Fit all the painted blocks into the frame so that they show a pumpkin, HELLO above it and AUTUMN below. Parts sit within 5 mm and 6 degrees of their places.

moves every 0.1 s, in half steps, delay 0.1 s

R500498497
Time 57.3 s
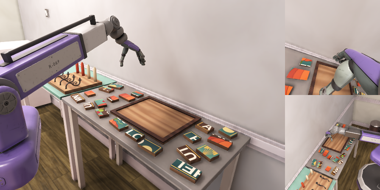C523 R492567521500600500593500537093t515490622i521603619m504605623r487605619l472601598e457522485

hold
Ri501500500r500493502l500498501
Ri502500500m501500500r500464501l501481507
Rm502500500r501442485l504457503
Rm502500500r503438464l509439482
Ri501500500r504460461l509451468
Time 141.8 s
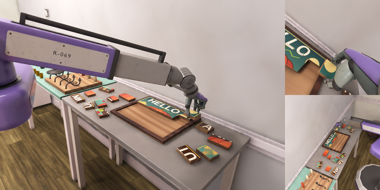C523 R561611465501600500574500568046t515515622i524576623m506576623r492528565l483531557e521553434

R451522522501494501500
R473516509
R489508505
R497500500
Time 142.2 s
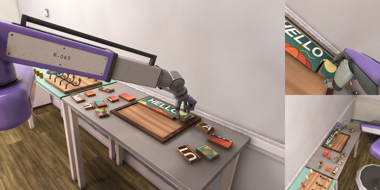C523 R555615469500600500572500569046t515515622i524576623m506576623r492528565l483531557e516556436

hold
hold
hold
R499508499502500496500
R497518500503502492500
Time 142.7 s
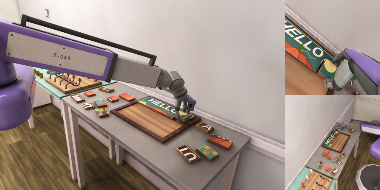C523 R555615469501600501572499569046t515515622i524576623m506576623r492528565l483531557e516557436

R497520500506502489500
R497514497509502489500
R496506498507500493500
R494502500504500496500
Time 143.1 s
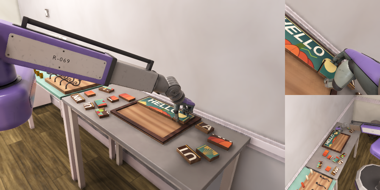C523 R554618469507600505572491568046t515515622i524576623m506576623r492528565l483531557e512561434

R493502501506500494500
R496502498510500490500t501510498i500496500m500495499
R496502496513500488500t500503500i500499500m500498500r500500499
R499502496512500486500t500499500i500501500m500501500r500499500
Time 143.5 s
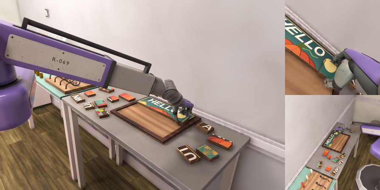C523 R554619469513599510572484568047t515515622i524577623m506577623r492528565l483531557e509564432

R497502497r499500500
Rt500499500i500501500m500501500r500500499
Ri500501500m500501500r500500499
Rt500497500i500503500m500503500
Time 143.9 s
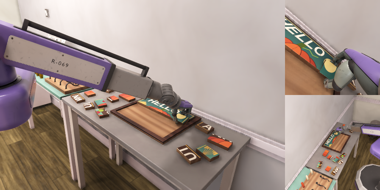C523 R554620469516598513571479567050t515513622i524578623m506578623r492528566l483531557e508566431

R504498502t500496500i500504500m500504500
R508498506t500498500i500504500m500504500r500501503l500500502
Rt500501500m500503500r500501505l500499506
Rr500501505l499500509
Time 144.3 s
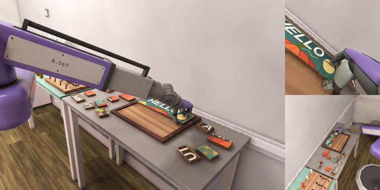C523 R555620470516598513571479567057t515510622i524582623m506582623r492529568l483531559e509566432

R494496494
R490494490r500501503
Rr499501503
Rr499501503l500501502
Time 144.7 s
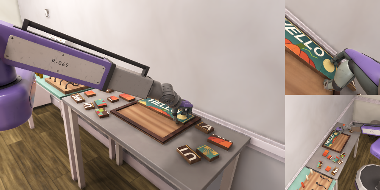C523 R554619469516598513571479567056t515512622i524583623m506583623r492530573l482531565e508566431

Rr499501503l500501502
Rr500501503l500501502
Rl500501502
R497490497l500501503
R497476497
R500462492
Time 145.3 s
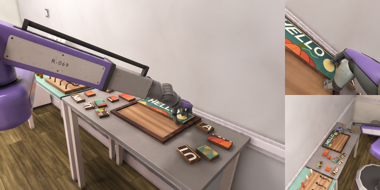C523 R554618469516598513571479567056t515512622i524583623m506583623r491531577l482532569e507564431

R505458482500502503500
R509460461498504504500t500499500i500502500m500501500
R518464435497508506500
R525474410494510506500
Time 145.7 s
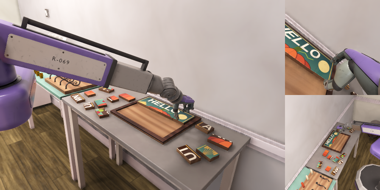C523 R555611464515598512572481566057t515512622i524583623m506583623r491531578l482533570e509557426

R531482393494510508500
R532490383493512510500
R534496382491512511500
R534502382491514511500
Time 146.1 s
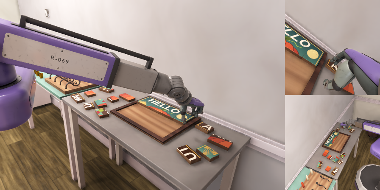C523 R561608444510599508578487561058t515511622i524584623m506584623r491531578l482533570e514553411

R534508379493514510500
R531518385493512510500
R529526395493510510500
R525528419494508508500
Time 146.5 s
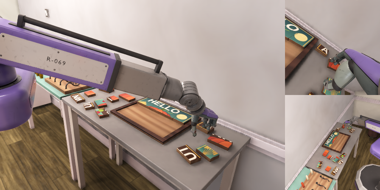C523 R567610421503600503583496555058t515511622i524584623m506584623r491531578l482533570e521554396

R517524442496508504500
R508516468497504503500
hold
hold
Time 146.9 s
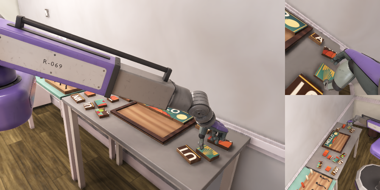C523 R570615411500600501586500552058t515511622i524584623m506584623r491531578l482533570e524556391

R499498499
hold
R499500499
R500512500
R501524499
